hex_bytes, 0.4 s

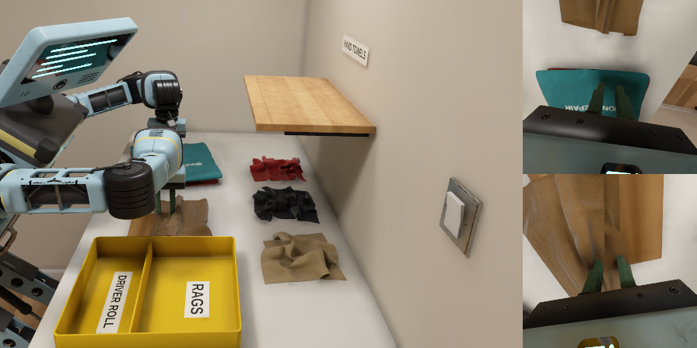R -232 631 1169, 1 100 0, -99 1 -10, 26. L -260 554 1366, 0 100 1, -100 0 -10, 20. Base. Camera 661, 2 40 92, 100 -5 0

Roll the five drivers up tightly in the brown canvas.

7FF800825800800800C38800800800800800800D15800800800
